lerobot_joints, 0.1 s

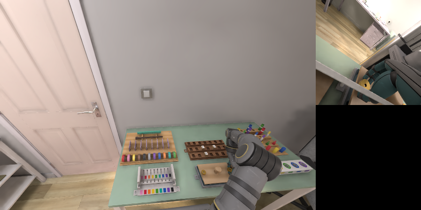R joints 57 49 22 79 152 -92 -12, 313 -309 62, 0 0 -100, -96 28 0, 23, tips 11 19 105, 19 55 106, 3 55 106. Torso joints 510. Base. Camera 29 150 724, 84 -8 -53, -9 -100 0
{"j1.pos": 56.9, "j2.pos": 49.0, "j3.pos": 21.6, "j4.pos": 78.9, "j5.pos": 151.6, "j6.pos": -91.9, "j7.pos": -12.0, "grip.pos": 29, "thumb_x.pos": 11.5, "thumb_y.pos": 19.3, "thumb_z.pos": 104.6, "index_x.pos": 18.8, "index_y.pos": 55.4, "index_z.pos": 106.1, "middle_x.pos": 2.9, "middle_y.pos": 54.8, "middle_z.pos": 106.0, "t1.pos": 509.6, "forward.pos": 0.0, "left.pos": 0.0, "turn_left.pos": 0.0}

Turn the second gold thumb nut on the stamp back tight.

{"j1.pos": 55.9, "j2.pos": 45.2, "j3.pos": 23.0, "j4.pos": 86.2, "j5.pos": 143.3, "j6.pos": -86.5, "j7.pos": -21.8, "grip.pos": 37, "thumb_x.pos": 12.0, "thumb_y.pos": 15.3, "thumb_z.pos": 104.1, "index_x.pos": 18.8, "index_y.pos": 60.9, "index_z.pos": 105.5, "middle_x.pos": 2.9, "middle_y.pos": 60.3, "middle_z.pos": 105.5, "t1.pos": 509.6, "forward.pos": 0.0, "left.pos": 0.1, "turn_left.pos": 0.0}
